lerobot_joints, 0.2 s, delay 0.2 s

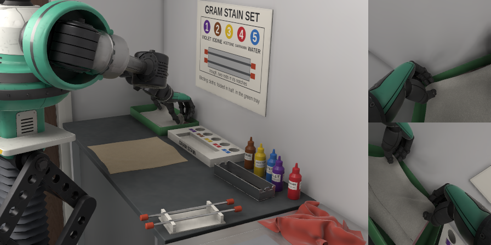R joints 74 -5 -100 43 -155 46 -102, 666 71 889, 29 -4 -96, 95 9 28, 16, tips 15 31 125, 21 61 125, 4 62 125, -12 62 122, -28 64 109. L joints 54 13 -21 36 37 -33 -12, 741 242 892, 27 -10 -96, -95 10 -28, 16, tips 15 -31 124, 21 -62 125, 4 -62 125, -12 -62 122, -28 -64 109. Torso joints 335. Base. Camera -574 -1107 1422, 70 65 -31, 69 -73 1
{"right_j1.pos": 73.7, "right_j2.pos": -4.7, "right_j3.pos": -100.2, "right_j4.pos": 43.4, "right_j5.pos": -154.9, "right_j6.pos": 46.1, "right_j7.pos": -102.3, "right_grip.pos": 16, "right_thumb_x.pos": 14.7, "right_thumb_y.pos": 31.1, "right_thumb_z.pos": 124.6, "right_index_x.pos": 20.9, "right_index_y.pos": 61.2, "right_index_z.pos": 125.2, "right_middle_x.pos": 3.8, "right_middle_y.pos": 62.3, "right_middle_z.pos": 125.3, "right_ring_x.pos": -12.5, "right_ring_y.pos": 62.0, "right_ring_z.pos": 121.6, "right_little_x.pos": -27.7, "right_little_y.pos": 64.0, "right_little_z.pos": 109.4, "left_j1.pos": 54.4, "left_j2.pos": 13.3, "left_j3.pos": -20.5, "left_j4.pos": 36.0, "left_j5.pos": 37.4, "left_j6.pos": -32.9, "left_j7.pos": -11.9, "left_grip.pos": 17, "left_thumb_x.pos": 14.8, "left_thumb_y.pos": -30.8, "left_thumb_z.pos": 124.5, "left_index_x.pos": 21.0, "left_index_y.pos": -62.0, "left_index_z.pos": 125.2, "left_middle_x.pos": 4.2, "left_middle_y.pos": -61.8, "left_middle_z.pos": 125.5, "left_ring_x.pos": -12.4, "left_ring_y.pos": -62.1, "left_ring_z.pos": 121.7, "left_little_x.pos": -27.8, "left_little_y.pos": -64.4, "left_little_z.pos": 109.3, "t1.pos": 335.1, "forward.pos": 0.0, "left.pos": 0.0, "turn_left.pos": 0.0}

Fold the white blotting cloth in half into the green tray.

{"right_j1.pos": 76.7, "right_j2.pos": -2.3, "right_j3.pos": -99.1, "right_j4.pos": 48.4, "right_j5.pos": -152.5, "right_j6.pos": 49.1, "right_j7.pos": -104.1, "right_grip.pos": 21, "right_thumb_x.pos": 14.6, "right_thumb_y.pos": 30.2, "right_thumb_z.pos": 124.7, "right_index_x.pos": 20.9, "right_index_y.pos": 63.9, "right_index_z.pos": 125.2, "right_middle_x.pos": 3.8, "right_middle_y.pos": 64.1, "right_middle_z.pos": 125.4, "right_ring_x.pos": -12.5, "right_ring_y.pos": 65.1, "right_ring_z.pos": 121.6, "right_little_x.pos": -27.7, "right_little_y.pos": 66.0, "right_little_z.pos": 109.4, "left_j1.pos": 53.8, "left_j2.pos": 14.6, "left_j3.pos": -20.5, "left_j4.pos": 41.2, "left_j5.pos": 35.4, "left_j6.pos": -36.8, "left_j7.pos": -8.6, "left_grip.pos": 20, "left_thumb_x.pos": 14.6, "left_thumb_y.pos": -30.2, "left_thumb_z.pos": 124.8, "left_index_x.pos": 21.0, "left_index_y.pos": -63.6, "left_index_z.pos": 125.3, "left_middle_x.pos": 4.2, "left_middle_y.pos": -64.2, "left_middle_z.pos": 125.6, "left_ring_x.pos": -12.4, "left_ring_y.pos": -64.8, "left_ring_z.pos": 121.7, "left_little_x.pos": -27.8, "left_little_y.pos": -67.3, "left_little_z.pos": 109.3, "t1.pos": 335.1, "forward.pos": 0.1, "left.pos": 0.1, "turn_left.pos": 0.0}
